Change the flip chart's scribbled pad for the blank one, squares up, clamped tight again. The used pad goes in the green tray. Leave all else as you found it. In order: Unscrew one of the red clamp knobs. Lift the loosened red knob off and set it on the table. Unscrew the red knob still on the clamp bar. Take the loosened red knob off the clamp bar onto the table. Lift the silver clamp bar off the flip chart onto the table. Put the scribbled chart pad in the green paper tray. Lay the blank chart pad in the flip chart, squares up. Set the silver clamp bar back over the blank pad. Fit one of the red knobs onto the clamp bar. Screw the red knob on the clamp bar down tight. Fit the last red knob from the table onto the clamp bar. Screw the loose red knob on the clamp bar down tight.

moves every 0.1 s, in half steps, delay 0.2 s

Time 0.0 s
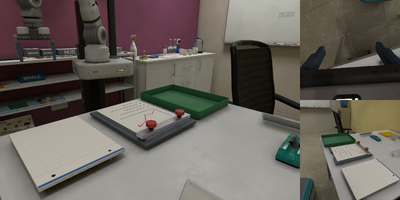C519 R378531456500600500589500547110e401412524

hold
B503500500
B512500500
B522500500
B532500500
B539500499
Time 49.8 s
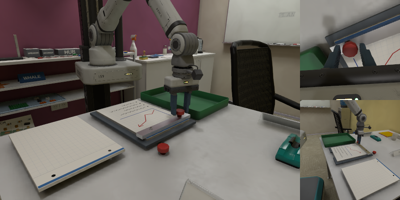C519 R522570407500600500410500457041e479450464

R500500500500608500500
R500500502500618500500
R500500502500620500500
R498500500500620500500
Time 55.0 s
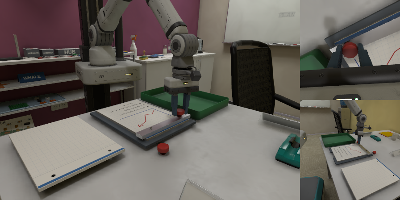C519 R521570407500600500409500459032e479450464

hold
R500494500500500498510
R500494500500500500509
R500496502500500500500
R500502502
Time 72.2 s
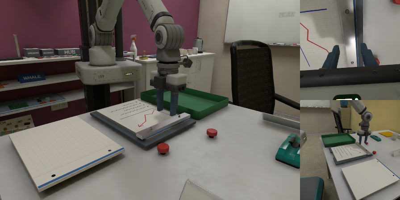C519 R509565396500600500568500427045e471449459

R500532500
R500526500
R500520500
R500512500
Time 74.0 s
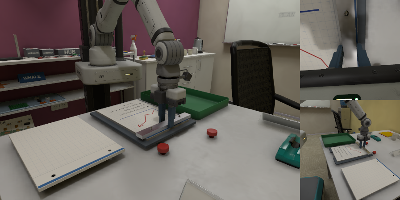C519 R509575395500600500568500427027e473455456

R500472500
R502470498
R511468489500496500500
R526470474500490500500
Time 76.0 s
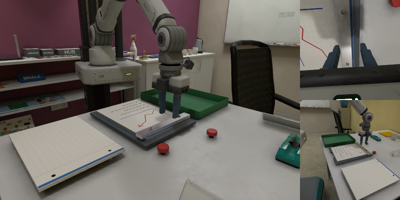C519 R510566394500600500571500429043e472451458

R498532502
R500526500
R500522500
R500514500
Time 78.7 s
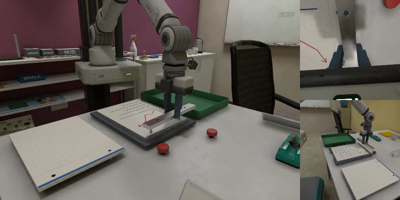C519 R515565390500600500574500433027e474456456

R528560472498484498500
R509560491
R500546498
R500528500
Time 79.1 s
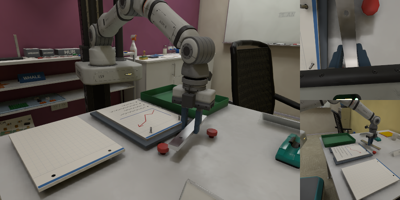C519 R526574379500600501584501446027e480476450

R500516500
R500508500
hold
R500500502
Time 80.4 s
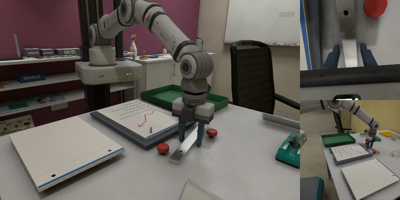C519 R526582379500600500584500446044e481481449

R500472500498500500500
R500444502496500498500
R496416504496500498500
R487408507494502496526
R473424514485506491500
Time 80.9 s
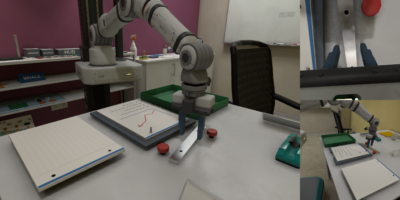C519 R526574379501600498584498446044e480476450

R458446525473512484500
R448470530467516478500
R444486532466518476500
R441496534466518476500
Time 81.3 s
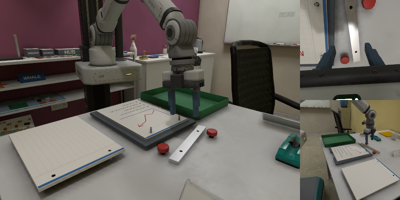C519 R519559382510598483580482443067e474454457

R441496534464518475500
R441496534462518475500
R441496534464514475500
R442494532463504477500
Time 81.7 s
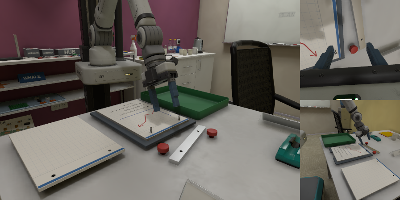C519 R506558389524587456565452442070e464437467

R442492532461496477500
R443492536464490475500
R445492536466488472500
R449490537468488466500
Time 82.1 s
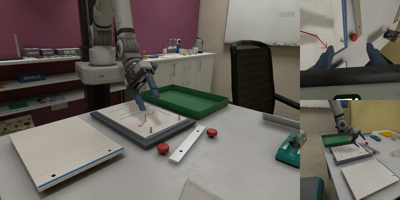C519 R494556397538566435553427457070e457432469

R453490535473488458500
R462490529473490450500
R468488522476490446500
R483492513484494465500
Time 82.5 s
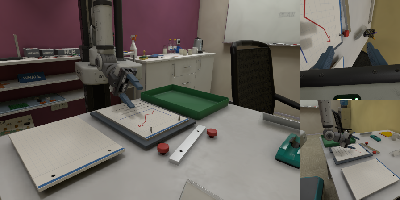C519 R483554405559537428532408478070e448438459

hold
R502500500498498498500
hold
hold
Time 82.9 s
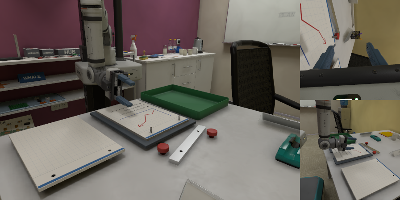C519 R480552407567518428512402487070e441449448

hold
B494500500
R498500498 B483500500
B472500500
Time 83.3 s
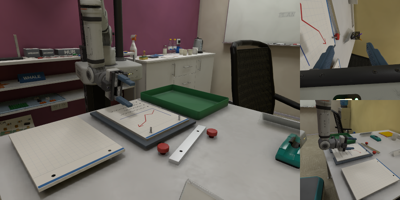C519 R480553407567517428512402487070e440449448

R498496504 B462500500
B455500500
B449500500
B446500500
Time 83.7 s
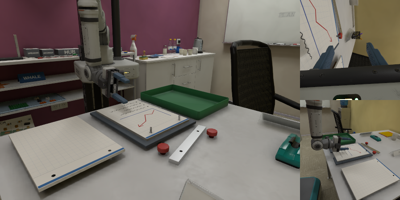C519 R473553419567518428512402487070e435449458

B447500500
B450500500
B456500500
B464500500
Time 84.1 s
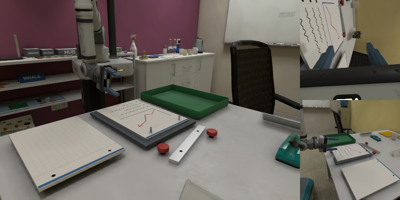C519 R463553439567517428512402487070e425449478

B475500500
B487500500
hold
hold
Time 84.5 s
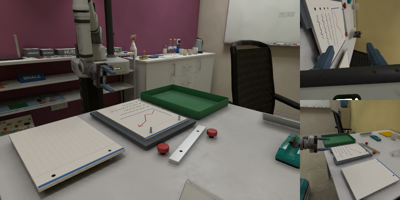C519 R456552452567517428512402488070e417449492

hold
R500504500
R502524498
R504550496
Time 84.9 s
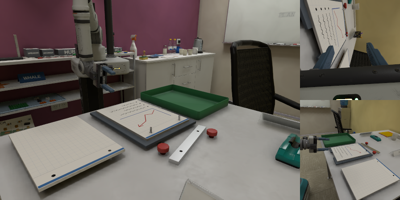C519 R456553452567517428512402487070e417449493

R508570495
R513578491
R522556477
R531526464
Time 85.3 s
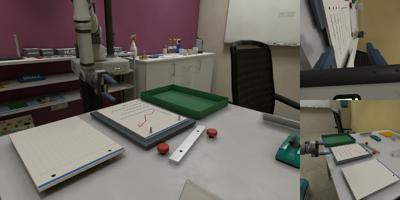C519 R458564451567517428512402487070e419459487

R533506464
R528502470
R522500475
R519500479
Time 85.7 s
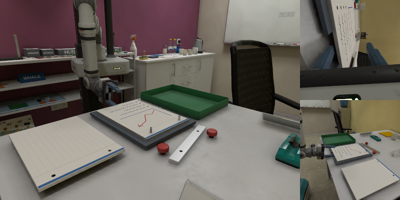C519 R464570444568517428512402488070e424467484

R515500487
R507498492500500498475
R498494498494500494500
R496490504491500491500
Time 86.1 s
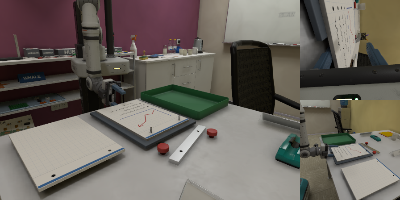C519 R468570440568517428512402487070e427467485

R496492506
R498496504496500498500
hold
R500500500500500500460
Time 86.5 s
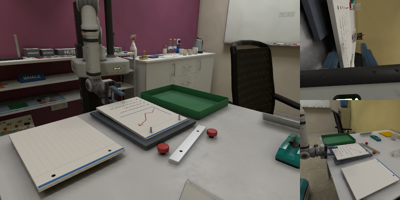C519 R467569440568511428508401492045e427469484

R500498500500500500460
R500498500500500500463
hold
hold
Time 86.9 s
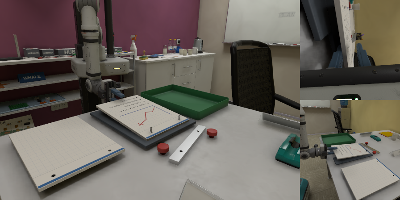C519 R467569440568511428507401492023e427469484

hold
hold
hold
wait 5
R500498502
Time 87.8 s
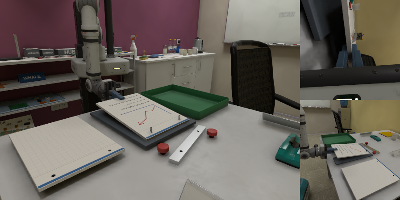C519 R467569440568511428507401492008e427469484

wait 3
R500492500
R500484500
R498478500496500498500
R498474500494500496500
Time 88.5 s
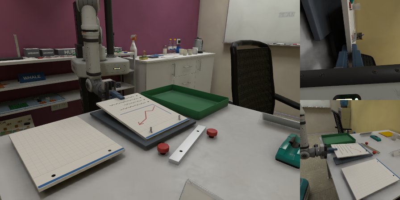C519 R467569441568512428508401491008e427469484

R500472502492500493500
R502472504492500493500
R517476517492500493500
R534478532
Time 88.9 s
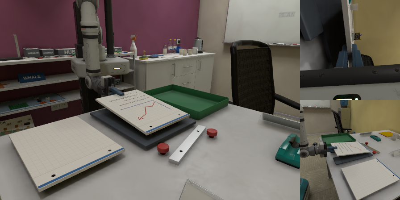C519 R467564441568509427506400493008e427465486

R556486554494498496500
R572494567494498494500
R579500576494498494500
R581498578
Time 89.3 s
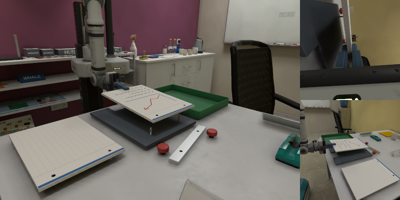C519 R474560448568505427504400496008e434464489

R581498578496498496500
R581498578494496496500
R581500578494496496500
R581498578
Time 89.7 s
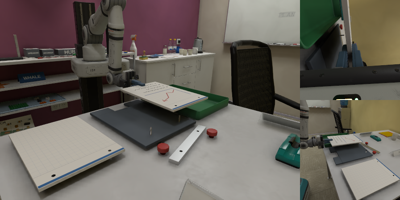C519 R490560464568502427501400498008e456466498

R581498578
R577496574
R564498561496498496500
R547498545
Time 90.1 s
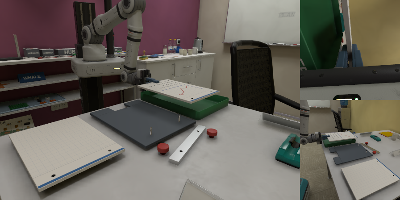C519 R507561481569500427500400500008e477468516

R526498526
hold
R500496500498500498500
hold
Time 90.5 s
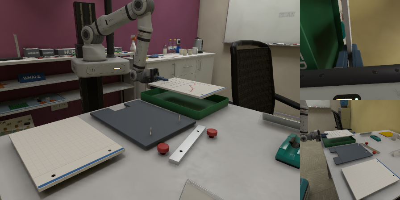C519 R518561492569499428500400501008e486468529

R500498500
R498502500502502502500
R494508498508502507500
R496510496509502509500
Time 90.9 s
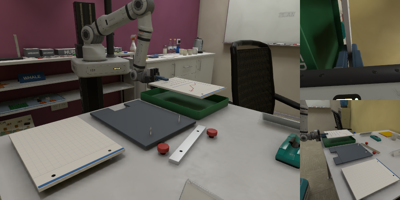C519 R518561492569500428500400500008e486468529

R500510496509500509500
R504508498509500509500
R502508498508500507500
R502506496506500504500
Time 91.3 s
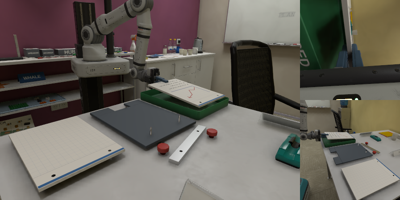C519 R518563491568511427508401492008e484464530

R502504496504500502500
R502502498502500502500
R502500498504500502528
R502486496
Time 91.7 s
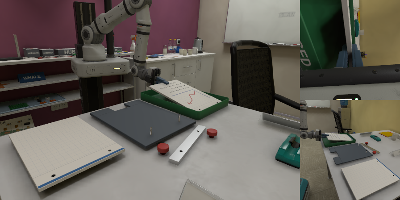C519 R518565490567520428513402486008e483460530

R502480498502498500500
R502508502511490509500
R500540506523484516500
R498542506531480518500
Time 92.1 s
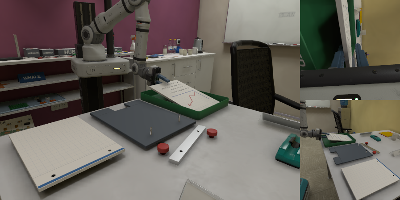C519 R519563490567523429515403483026e481457531

R502530506535482518500
R500520504533490522500
R498520504528498526500
R492516505528502526500
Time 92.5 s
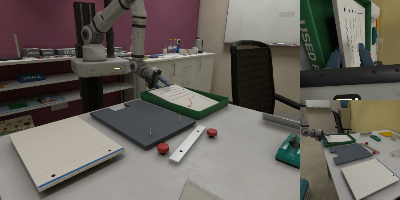C519 R519571491571545445531411467036e474451526

R487512507526504526500
R487506509522504526500
R489504511520502523500
R489504507519502519500
